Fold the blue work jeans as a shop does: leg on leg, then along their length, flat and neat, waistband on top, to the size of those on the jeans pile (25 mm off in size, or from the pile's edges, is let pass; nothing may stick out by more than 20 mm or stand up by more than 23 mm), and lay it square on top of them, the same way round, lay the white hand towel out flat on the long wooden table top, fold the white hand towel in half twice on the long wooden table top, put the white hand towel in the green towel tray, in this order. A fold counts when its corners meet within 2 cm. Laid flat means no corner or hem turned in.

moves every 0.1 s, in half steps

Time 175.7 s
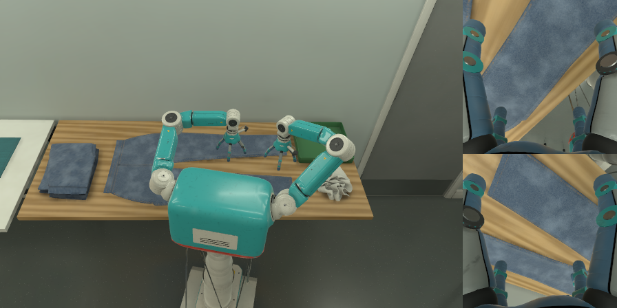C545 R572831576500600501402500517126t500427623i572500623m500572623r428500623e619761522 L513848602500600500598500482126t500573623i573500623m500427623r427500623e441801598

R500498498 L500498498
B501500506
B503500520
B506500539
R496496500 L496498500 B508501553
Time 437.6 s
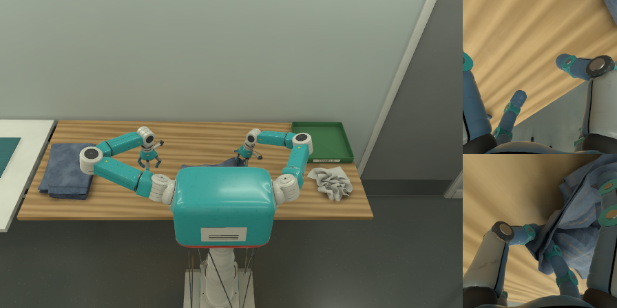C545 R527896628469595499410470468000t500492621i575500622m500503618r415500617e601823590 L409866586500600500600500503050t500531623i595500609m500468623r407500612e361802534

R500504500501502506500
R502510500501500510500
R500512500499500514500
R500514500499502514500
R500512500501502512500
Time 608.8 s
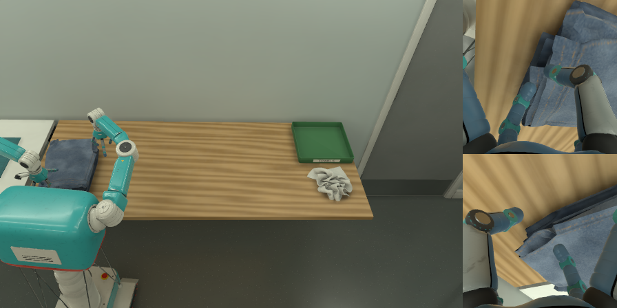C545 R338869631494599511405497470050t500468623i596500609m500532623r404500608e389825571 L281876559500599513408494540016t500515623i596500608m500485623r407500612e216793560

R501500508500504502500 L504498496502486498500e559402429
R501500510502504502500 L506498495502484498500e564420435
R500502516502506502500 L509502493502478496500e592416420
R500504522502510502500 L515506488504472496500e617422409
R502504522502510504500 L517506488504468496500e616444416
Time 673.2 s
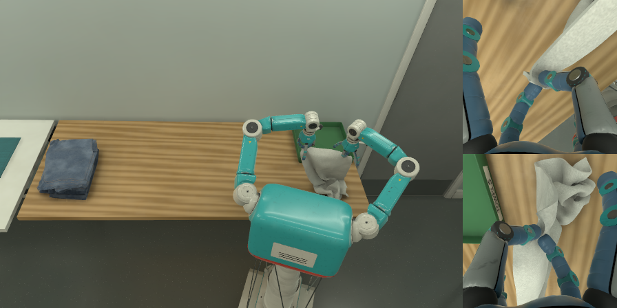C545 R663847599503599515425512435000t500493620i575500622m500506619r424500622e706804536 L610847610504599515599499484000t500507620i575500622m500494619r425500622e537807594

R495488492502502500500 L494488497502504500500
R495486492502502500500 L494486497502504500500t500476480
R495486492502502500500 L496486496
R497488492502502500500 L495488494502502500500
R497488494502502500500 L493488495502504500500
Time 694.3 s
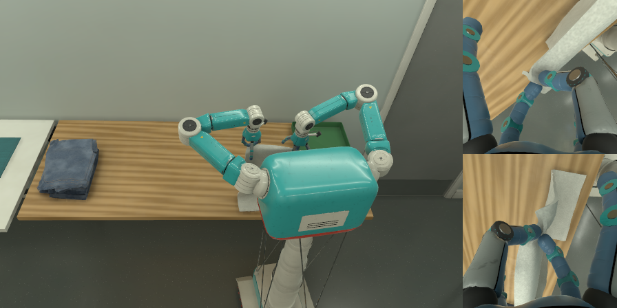C545 R590820579500599516442513420000t500493620i575500622m500506618r424500622e657750592 L535815577499599516600500503000t500508620i575500622m500494619r425500622e467766544

R499530530504500500500 L497530532
R499530530 L499530532502500502500
R499530530504500502500 L499528532504500502500
R499530530 L499528530504500500500
R501530530504500500500 L497530530504500500500e505514508
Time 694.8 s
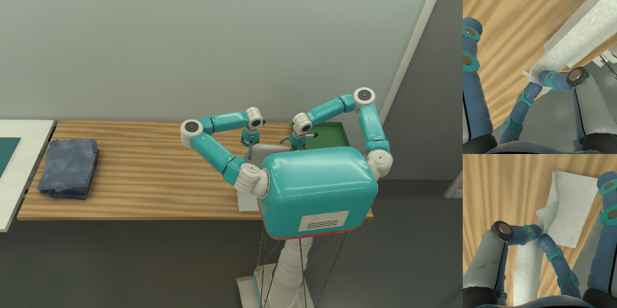C545 R590829588500598519442515420000t500493620i575500622m500506618r424500622e658756594 L534824587499598518600500503000t500508620i575500622m500494619r425500622e469772548

R501530530504500500500 L497530530504500500500
R499530530504500502500 L499530532504500502500
R499530530504500502500 L499530530504500502500
R501530530504500500500 L499530530504500500500
R499530528504500500500 L497530530504500500500
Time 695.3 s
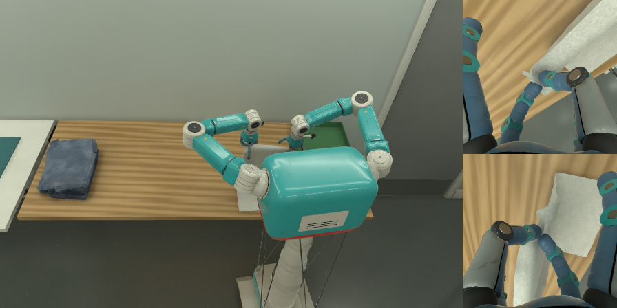C545 R590838596500598522442518421000t500493620i575500622m500506618r424500622e658763596 L534833596499598521600500503000t500508620i575500622m500494619r425500622e471777550

R499528528504500500500 L497530530504500500500
R501528528504500500500 L499530528504500500500
R501526528504500502500 L499526528504500502500
R500522522 L499522524504500502500
R502518516502500500500 L500518518
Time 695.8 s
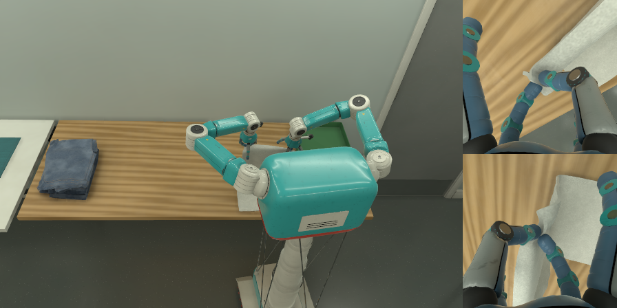C545 R589846604499597525442520421000t500493620i575500622m500506618r424500622e658768597 L534841604499597524600501503000t500508620i575500622m500494619r425500622e473782553

R501512512 L499512510502500500500
R499506506502500500500 L499506506
R500502502 L500500502502500500500
hold
hold
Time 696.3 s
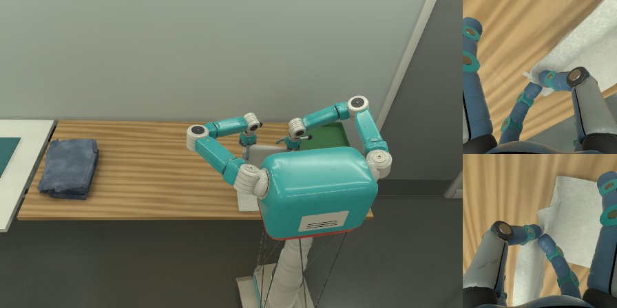C545 R589848607500597526442521421000t500493620i575500622m500506618r424500622e657770597 L533844606499597526600500503000t500508620i575500622m500494619r425500622e474783553

hold
hold
hold
hold
hold
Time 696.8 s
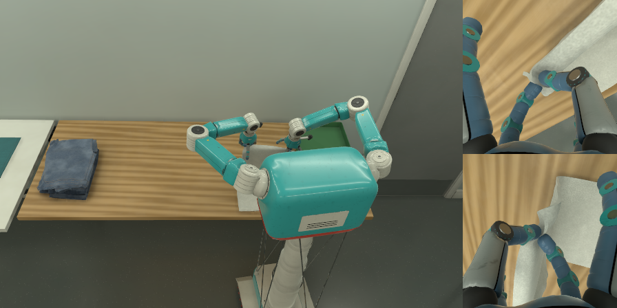C545 R589848607500597526442521421000t500493620i575500622m500506618r424500622e657770597 L533844606499597526600500503000t500508620i575500622m500494619r425500622e474783553

hold
hold
hold
hold
hold
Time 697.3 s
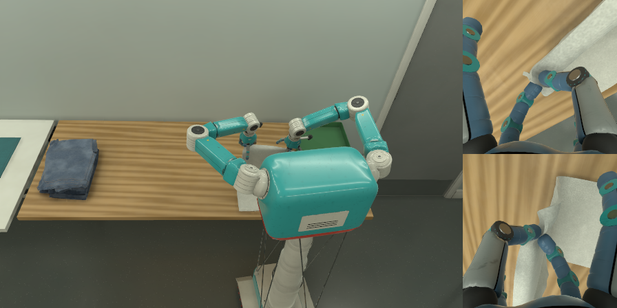C545 R589848607500597526442521421000t500493620i575500622m500506618r424500622e657770597 L533844606499597526600500503000t500508620i575500622m500494619r425500622e474783553

hold
hold
R500496498
L500496498
Re500498498 Le500502500
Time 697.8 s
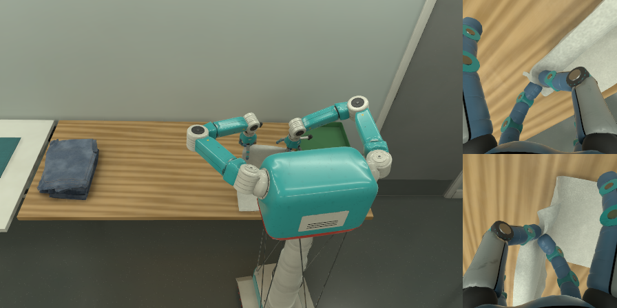C545 R589848607500597526442521421000t500493620i575500622m500506618r424500622e657770597 L533844606499597526600500503000t500508620i575500622m500494619r425500622e474783553

R502496498
Re504504500 Le498510500
Re504508500 Le500510500
Re504512498 Le500512500
Re506510497 Le500510500
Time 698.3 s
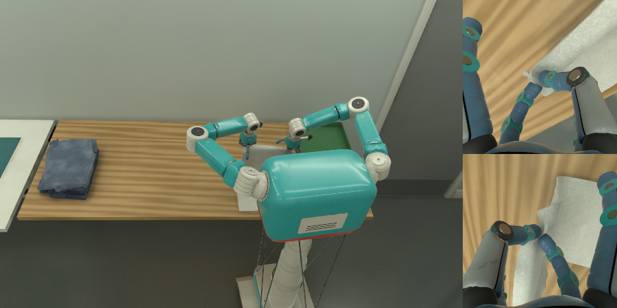C545 R589848607499597526442521421000t500493620i575500622m500506618r424500622e658771596 L534844606499597526600500503000t500508620i575500622m500494619r425500622e474785553

Re506512497 L500494498e500514498
R500494498e506512497 Le500514498
Re506516497 Le500516498
Re506514495 Le500516498
Re506516495 Le500520498
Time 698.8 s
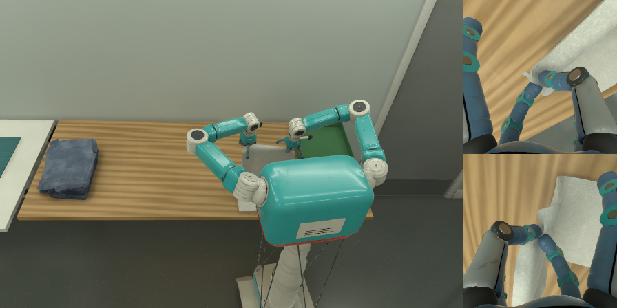C545 R589848606499597526442521421000t500493620i575500622m500506618r424500622e659774595 L533843606499597526600500503000t500508620i575500622m500494619r425500622e474789553

Re506518495 Le500522498
R500494500e506518495 Le500520498
Re506520495 Le500520498
Re506520495 Le502520500
Re506520495 Le502520500
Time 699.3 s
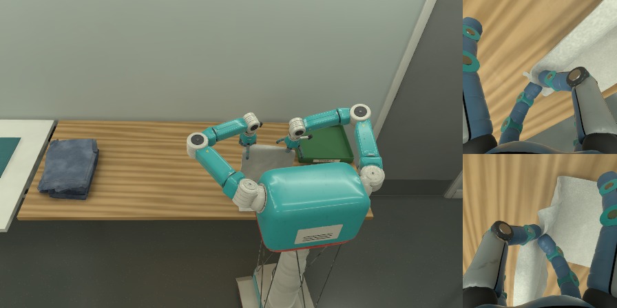C545 R589847607499597526442521421000t500493620i575500622m500506618r424500622e661780594 L533843606499597526600500503000t500508620i575500622m500494619r425500622e474795553

Re504520496 Le502520500
R500498498e504520496 L500496496e502520500
Re504520496 Le502520500
Re503520494 Le502520500
Re503522494 Le504522500
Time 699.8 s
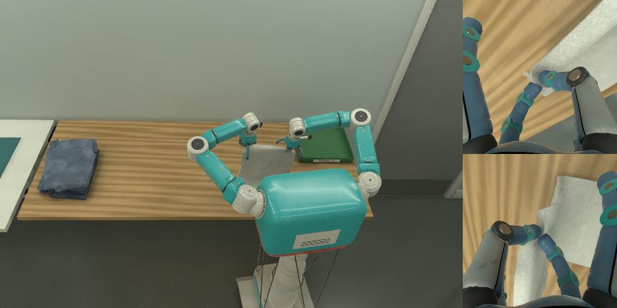C545 R589848607499597526442521421000t500493620i575500622m500506618r424500622e662785593 L533843606499597526600500503000t500508620i575500622m500494619r425500622e474800553

Re503524494 Le504524500
Re504526496 Le504524502
Re502524496 Le504522502
Re502522496 L502498498e504522502
R500498498e502522496 Le504522502
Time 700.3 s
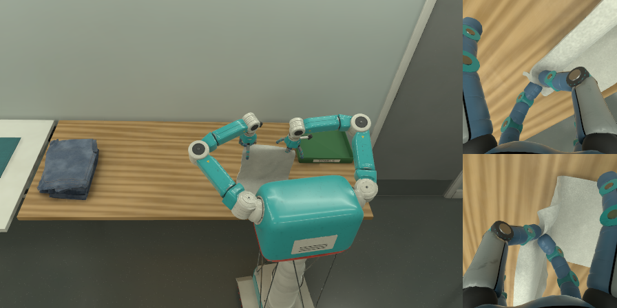C545 R589848606500597526442521421000t500493620i575500622m500506618r424500622e662791591 L533843606499597526600500503000t500508620i575500622m500494619r425500622e475806553

Re502522496 Le504522502
Re502522496 Le504522502
Re502522496 Le504522502
Re500524496 Le504522502
Re500520496 L500498498e504518502
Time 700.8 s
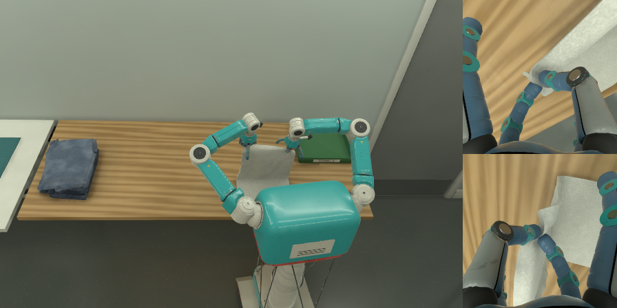C545 R589848606499597526442521421000t500493620i575500622m500506618r424500622e662797590 L533843606499597526600500503000t500508620i575500622m500494619r425500622e477812554

Re500516498 Le502514502
R500498498e500510498 Le502510500
Re500510498 Le502510500
L500500498
hold
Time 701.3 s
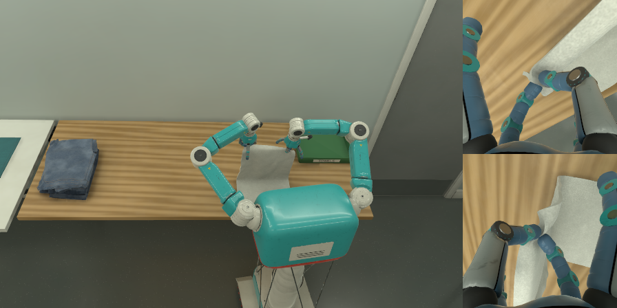C545 R589848607500597526442521421000t500493620i575500622m500506618r424500622e662800590 L533844606499597526600501503000t500508620i575500622m500494619r425500622e478815554

hold
R502500498
hold
hold
hold
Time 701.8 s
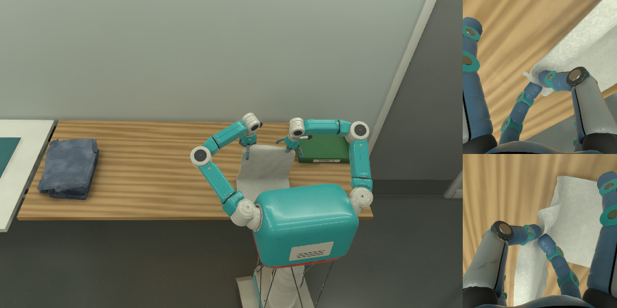C545 R589848607500597526442521421000t500493620i575500622m500506618r424500622e662800590 L533844606499597526600501503000t500508620i575500622m500494619r425500622e478815554

hold
hold
B502500500
B509500500
B516500500
B515500500
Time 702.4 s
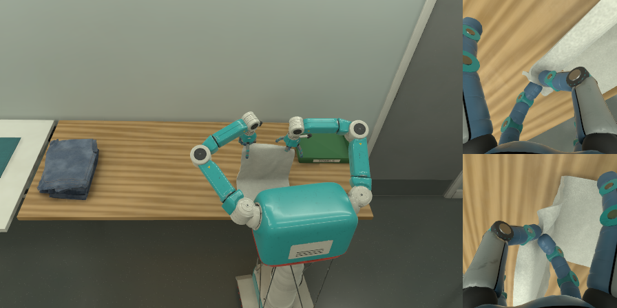C545 R589847609500597526442521421000t500493620i575500622m500506618r424500622e662800593 L533843608499597526600501503000t500508620i575500622m500494619r425500622e477815558

L500498500
hold
hold
hold
hold
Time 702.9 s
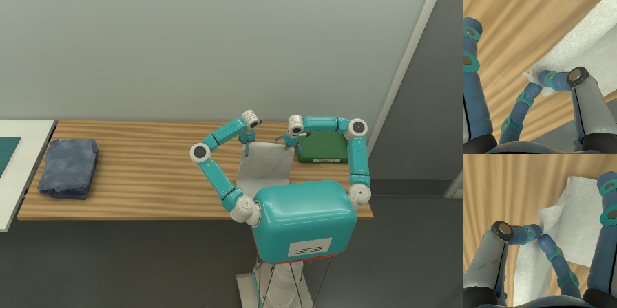C545 R588848612500597526442521421000t500493620i575500622m500506618r424500622e661800595 L532844612499597526600501503000t500508620i575500622m500494619r425500622e477815559

hold
hold
hold
hold
hold
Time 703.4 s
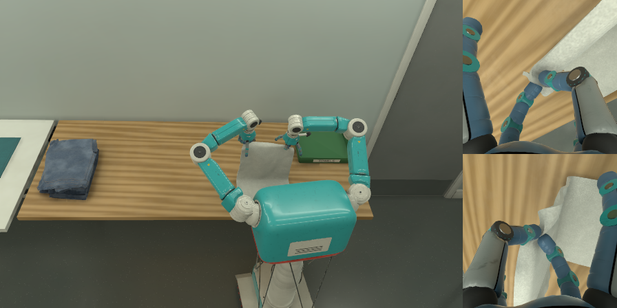C545 R588848612500597526442521421000t500493620i575500622m500506618r424500622e661800595 L532844612499597526600501503000t500508620i575500622m500494619r425500622e477815559

hold
hold
hold
hold
hold
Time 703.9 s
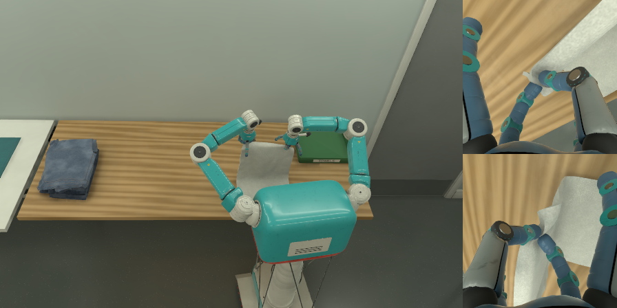C545 R588848612500597526442521421000t500493620i575500622m500506618r424500622e661800595 L532844612499597526600501503000t500508620i575500622m500494619r425500622e477815559

hold
hold
hold
hold
hold
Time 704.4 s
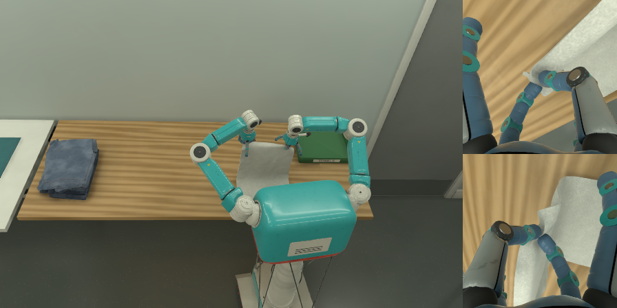C545 R588848612500597526442521421000t500493620i575500622m500506618r424500622e661800595 L532844612499597526600501503000t500508620i575500622m500494619r425500622e477815559

hold
hold
hold
hold
hold
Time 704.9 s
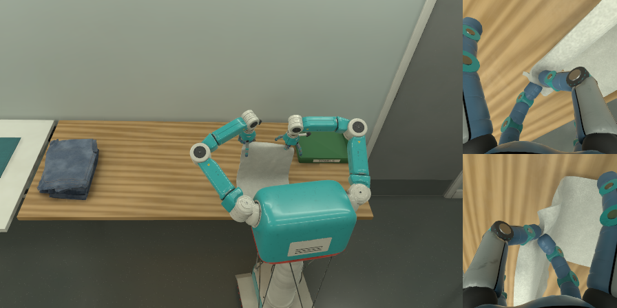C545 R588848612500597526442521421000t500493620i575500622m500506618r424500622e661800595 L532844612499597526600501503000t500508620i575500622m500494619r425500622e477815559

hold
hold
hold
hold
hold
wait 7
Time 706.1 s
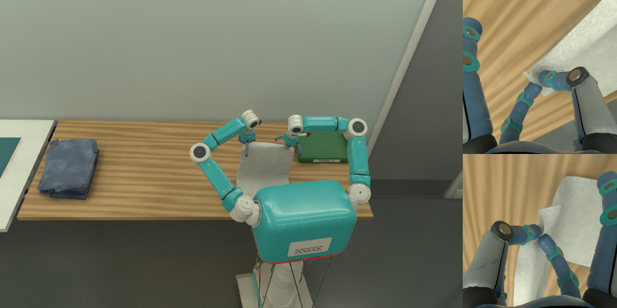C545 R588848612500597526442521421000t500493620i575500622m500506618r424500622e661800595 L532844612499597526600501503000t500508620i575500622m500494619r425500622e477815559

hold
B501500496
B503500486
B505500473
B505499471
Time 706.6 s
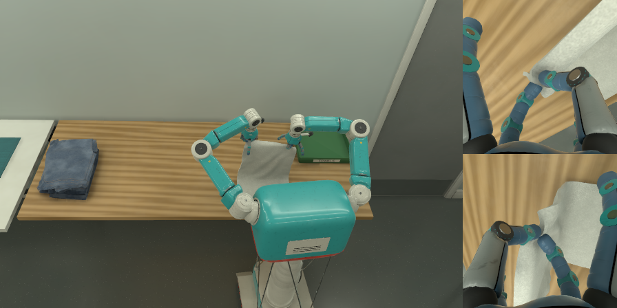C545 R592848613501597526439521423000t500493620i575500622m500506618r424500622e664800594 L536844615500597526600501499000t500508620i575500622m500494619r425500622e478815565

L502498500 B503498482
hold
hold
hold
hold
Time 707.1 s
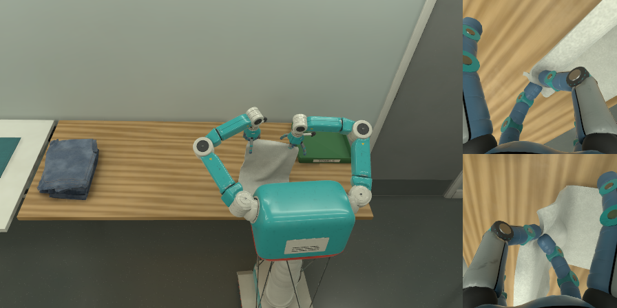C545 R595848614501597526437521425000t500493620i575500622m500506618r424500622e666800592 L539844618500597526600501496000t500508620i575500622m500494619r425500622e480815569

hold
hold
L500496496
hold
hold
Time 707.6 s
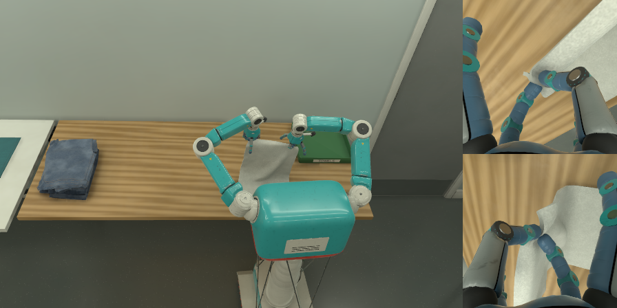C545 R595848614501597526437521425000t500493620i575500622m500506618r424500622e666800592 L539844618500597526600501496000t500508620i575500622m500494619r425500622e480815569

B500500500
hold
hold
R498502502 L498502500
R496508504 L496508504
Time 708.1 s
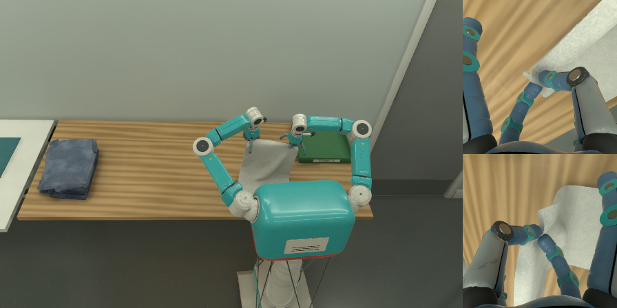C545 R594849615501597526437521425000t500493620i575500622m500506618r424500622e666801592 L539844618500597526600501496000t500508620i575500622m500494619r425500622e480815569

R493514511500498500500 L493516509500498500500
R492520517 L489524513
R490528521500498500500 L486532520500496500500
R487534526500496500500 L484538522
R487536528498496500500 L487538526500496500500
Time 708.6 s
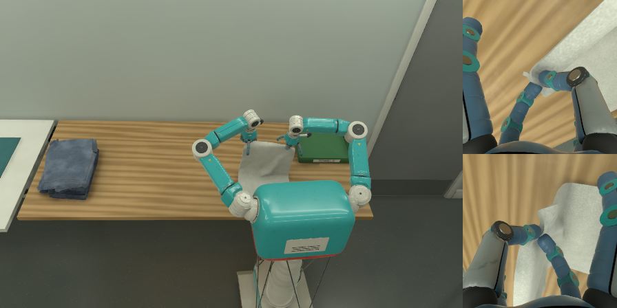C545 R591856621501597525439520424000t500493620i575500622m500506618r424500622e663805595 L535853623500597525600500499000t500508620i575500622m500494619r425500622e478819570

R489534529498496500500 L487538526498496500500
R491534529 L489536525
R491534529500496500500 L489536525500496500500
R491534529 L493536527
R495534529500498500500 L495536529500496498500
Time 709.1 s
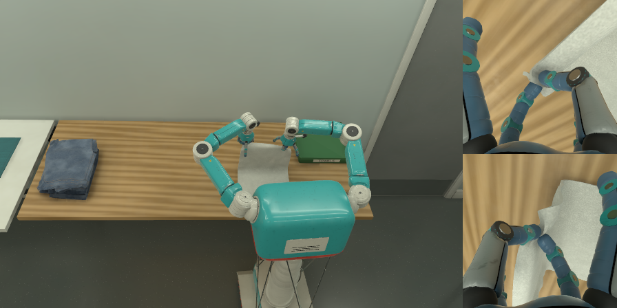C545 R589866629500597524441520422000t500493620i575500622m500506618r424500622e660812598 L533864631499597525600500502000t500508620i575500622m500494619r425500622e479825572

R497534530500498500500 L497536530498498500500
R499532530500498500500 L497534530498498500500
R499532530498498502500 L499534530498500500500
R499532532 L497532532498500500500
R499532532498500500500 L498532534498500500500
